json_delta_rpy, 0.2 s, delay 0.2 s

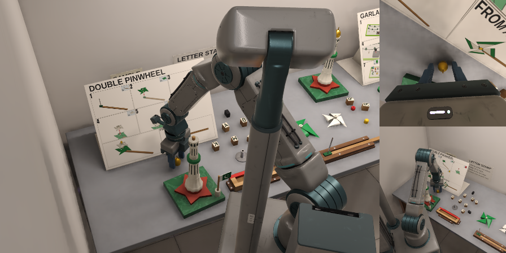R 328 424 19, 0 -1 -100, 94 -35 0, 46. Camera -605 160 1116, 70 16 -70, 22 -98 -1

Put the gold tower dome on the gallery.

{"arm": {"position": {"x": 0.0, "y": 0.1, "z": -0.3}}}
